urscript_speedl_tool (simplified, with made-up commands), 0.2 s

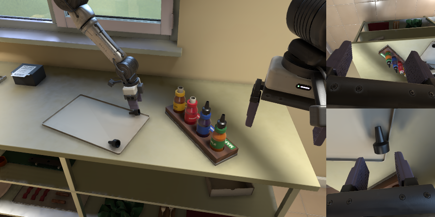R -105 641 887, 16 99 -1, 16 -2 99, 48. L 206 260 310, 0 100 0, -92 0 40, 94. Base. Camera 718, 1 60 80, 100 -2 0

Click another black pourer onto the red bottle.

right: speedl(in_tool([0.033, 0.012, 0.008, 0.01, 0.04, 0.06]), a=5)
right: rq_move(124)
left: speedl(in_tool([0.000, 0.000, 0.000, 0.00, 0.00, 0.00]), a=5)
left: rq_move(0)
set_base([0.000, 0.000, 0.00])
